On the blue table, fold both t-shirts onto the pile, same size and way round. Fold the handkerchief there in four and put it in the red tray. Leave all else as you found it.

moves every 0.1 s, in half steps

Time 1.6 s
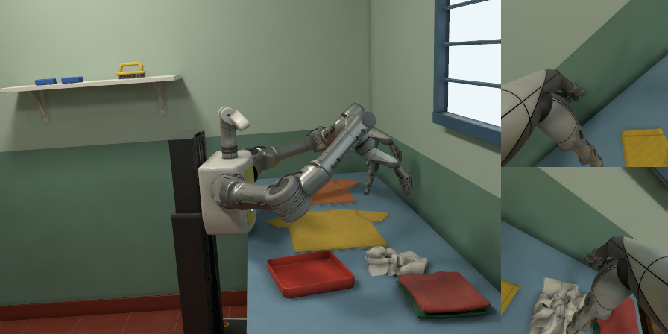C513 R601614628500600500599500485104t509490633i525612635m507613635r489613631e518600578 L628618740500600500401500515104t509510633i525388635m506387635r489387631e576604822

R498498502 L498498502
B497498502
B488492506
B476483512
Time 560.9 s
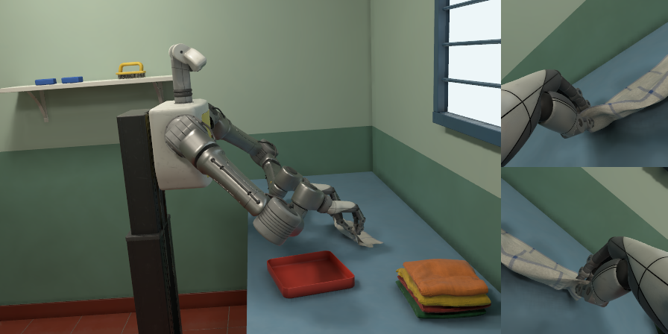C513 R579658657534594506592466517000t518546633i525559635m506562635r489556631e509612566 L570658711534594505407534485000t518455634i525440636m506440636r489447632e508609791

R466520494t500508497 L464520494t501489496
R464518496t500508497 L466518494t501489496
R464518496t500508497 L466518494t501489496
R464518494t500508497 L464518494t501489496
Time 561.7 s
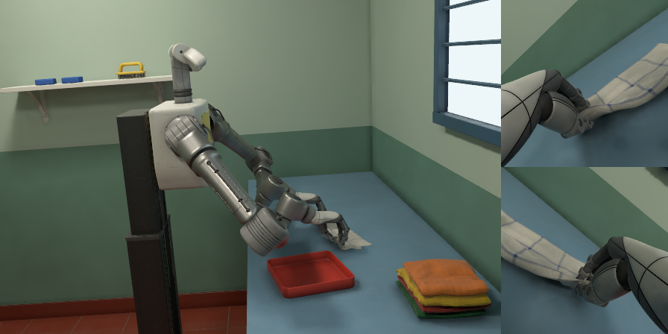C513 R565665655534594506592466517000t518545633i525559635m506562635r489556631e500618563 L555665709534594505407534485000t518455634i525440636m506440636r489447632e502617789

R472504496t500508497 L472504496t501489496
R480502495t500508497 L478504497t501489496
R486502497t500508497 L486502499t501489496
R492500500t500508497 Lt501489496
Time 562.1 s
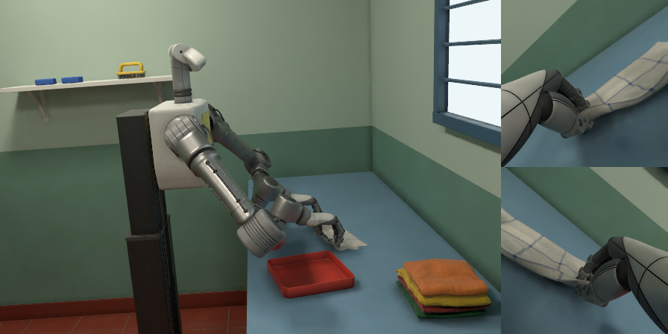C513 R561666654534594506592466517000t518545633i525559635m506562635r489556631e498618561 L552666708534594505407534485000t518455634i525440636m506440636r489447632e500619789

Rt500508497 L498498500t501489496
Rt500508497 Lt501489496
Rt500508497 Lt501489496
Rt500508497 Lt501489496
Rt500508497 Lt501489496
Rt500508497 Lt501489496
R500496502t500508497 Lt501489496
Rt500508497 Lt501489496
R498498500t500508497 Lt501489496
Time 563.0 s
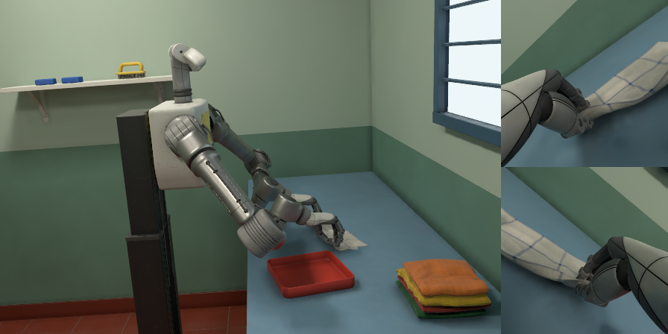C513 R561665654534594506592466517000t518545633i525559635m506562635r489556631e498618562 L552666708534594505407534485000t518455634i525440636m506440636r489447632e500619789

Rt500508497 Lt501489496
Rt500508497 Lt501489496
Rt500508497 Lt501489496
R498498500500498504500t500506498i499496499r500501500 L496498500500500504500t501491497i499507498m500504498r500499500
R496498500498498508500t499501500i499499500m500498499r500503500 L496498500500500508500t500497499i499504499m500502499r500496500
R496496500497498510500t498492501i500505500m500503499r500508500 L496496500499500510500t499505500i500498499m500498499r500491500
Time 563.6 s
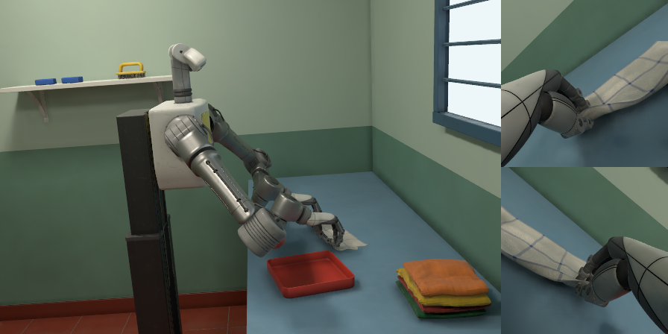C513 R561666654531595506593469518000t518545633i525559635m506561635r489557631e499617561 L551666708531595505406531485000t518456634i525440636m506440636r489446632e500618789

R496496500497500512500t499495501i500502500m500501500r500505500 L496496500499500510500i500499500m500500499r500494500
R494496500497500512500t498491501i501505500m500504500r500506500 L494496500497500512500t499506501i500497500m501497500r500494500
R492496500497500512500t499496501i500502501m500501501r500502500 L494498500497500512500t499503500i500499500m500498500r500498500
R492496500497500510500t499494500i500505500m500505500r500505500 L492498500499500512500t499504500i500496500m500495500r500495500
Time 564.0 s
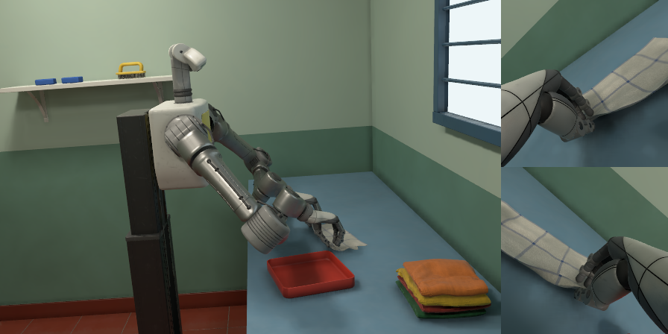C513 R560665654523597504595477519011t516537634i525564635m506564635r489564631e501615561 L550665708523597503404523485007t517461634i525438635m507438635r489438632e500617789

R494496500497500510500t500499500i500501500m500501500r500501500 L492496500499500512500t500501500i500499500m500499500r500499500
R494496498497500512500t500497500i500504500m500504500r500504500 L492496498497500512500t500503500i500497500m500497500r500496500e510490501
R492496498499500512500t500499500i500501500m500501500r500501500 L492496498497500512500t500501500i500499500m500499500r500499500
R492496500499500512500t499496500i500505500m500504500r500505500 L492496500499500512500t499504500i500496500m500496500r500495500
